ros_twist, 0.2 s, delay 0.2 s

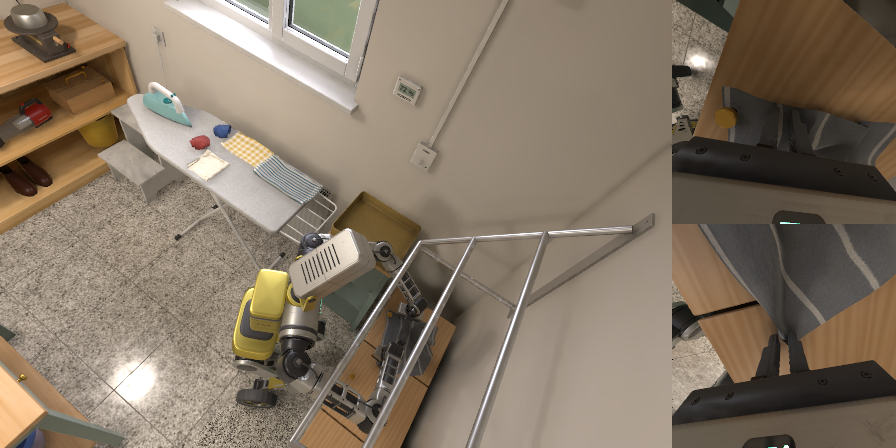R 437 -71 639, 2 4 -100, 87 -50 0, 13. L 549 157 631, 1 10 -99, 98 -20 -1, 14. Base. Camera -4 -518 2195, 9 59 -80, 98 8 18

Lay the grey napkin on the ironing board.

right_twist: {linear: {x: 0.004, y: 0.014, z: 0.004}, angular: {x: 0.00, y: 0.00, z: 0.00}}
right_gripper: {position: 0.007}
left_twist: {linear: {x: -0.001, y: 0.001, z: -0.013}, angular: {x: 0.00, y: 0.00, z: 0.00}}
left_gripper: {position: 0.015}
cmd_vel: {linear: {x: 0.000, y: 0.000}, angular: {z: 0.00}}
